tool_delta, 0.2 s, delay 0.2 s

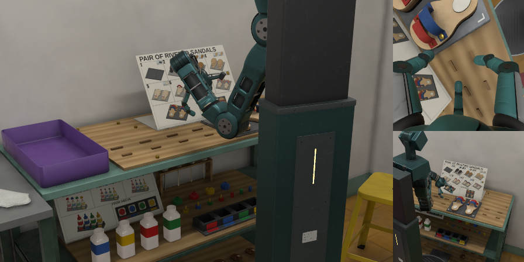R 23 534 1810, 20 95 23, -41 29 -86, 81, tips 0 -61 153, 37 21 150, -37 21 150. Base. Camera 636, 0 32 95, 100 1 0

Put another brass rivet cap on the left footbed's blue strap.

R469593478477478449463t500520496i483491487m516491487 B500500500
